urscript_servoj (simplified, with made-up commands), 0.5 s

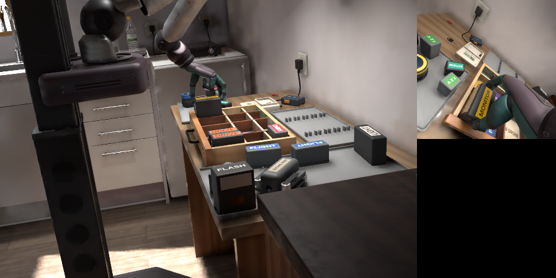R joints -1 68 57 126 61 -77 -42, 363 245 866, 0 -2 -100, 100 -8 0, 83, tips 16 -1 125, 23 97 125, 7 97 125, -10 43 56, -22 42 51. Torso joints 749. Base. Camera 68 -1181 1195, 19 93 -31, 97 -23 -10
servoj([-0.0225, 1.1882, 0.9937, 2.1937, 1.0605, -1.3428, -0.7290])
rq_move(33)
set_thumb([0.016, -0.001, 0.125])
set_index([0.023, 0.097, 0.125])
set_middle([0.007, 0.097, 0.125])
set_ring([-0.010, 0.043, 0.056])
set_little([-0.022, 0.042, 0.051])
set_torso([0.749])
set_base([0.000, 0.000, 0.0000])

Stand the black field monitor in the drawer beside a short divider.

servoj([-0.0530, 1.2781, 0.9169, 2.1586, 0.9667, -1.3456, -0.6825])
rq_move(28)
set_thumb([0.016, -0.004, 0.125])
set_index([0.023, 0.099, 0.125])
set_middle([0.007, 0.099, 0.125])
set_ring([-0.010, 0.043, 0.055])
set_little([-0.021, 0.042, 0.051])
